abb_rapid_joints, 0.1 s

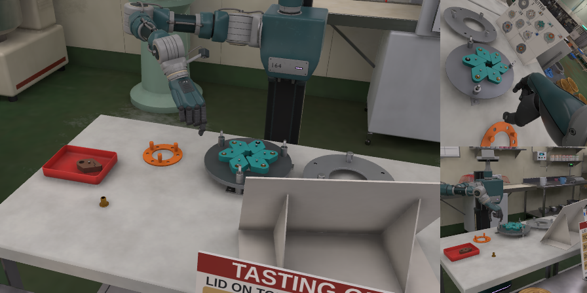R joints 109 69 -105 113 103 -54 -6, 497 -181 125, -3 2 -100, 67 75 -1, 34, tips 15 13 125, 15 80 125, 6 44 74, -10 40 66, -22 39 60. Torso joints 630. Base. Camera 1509 175 718, -82 -23 -52, -28 96 2
MoveAbsJ [108.7,68.7,-105.0,113.0,102.7,-53.5,-6.1], vmax, fine, tool0;
g_MoveTo 34.2;
Set_thumb [14.8,12.9,124.5];
Set_index [14.6,80.2,125.3];
Set_middle [6.1,44.0,73.8];
Set_ring [-9.9,40.4,65.8];
Set_little [-21.6,38.7,59.9];
Set_torso [629.9];
Set_base [0.0,0.0,0.0];

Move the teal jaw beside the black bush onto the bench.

MoveAbsJ [108.8,68.3,-104.8,113.5,102.7,-53.5,-5.6], vmax, fine, tool0;
Set_thumb [14.8,12.5,124.5];
Set_index [14.6,80.8,125.3];
Set_middle [6.1,44.1,73.6];
Set_ring [-10.0,40.3,65.6];
Set_little [-21.4,38.6,59.9];
Set_base [-0.1,0.0,0.0];
